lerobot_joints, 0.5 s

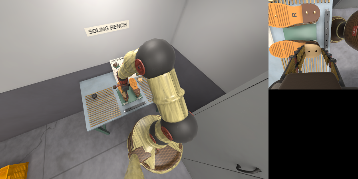R joints -8 -1 39 108 0 34 98, 463 62 186, 0 0 -100, -100 1 0, 60. Torso joints 287. Base. Camera 38 164 956, 48 -22 -85, -41 -91 0
{"j1.pos": -8.0, "j2.pos": -0.5, "j3.pos": 38.6, "j4.pos": 107.9, "j5.pos": 0.0, "j6.pos": 34.0, "j7.pos": 98.5, "grip.pos": 46, "t1.pos": 287.4, "forward.pos": 0.0, "left.pos": 0.0, "turn_left.pos": 0.0}

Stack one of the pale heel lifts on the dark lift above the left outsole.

{"j1.pos": -7.9, "j2.pos": 0.9, "j3.pos": 39.3, "j4.pos": 107.2, "j5.pos": 0.4, "j6.pos": 33.2, "j7.pos": 98.0, "grip.pos": 41, "t1.pos": 287.4, "forward.pos": 0.2, "left.pos": -0.1, "turn_left.pos": 0.0}
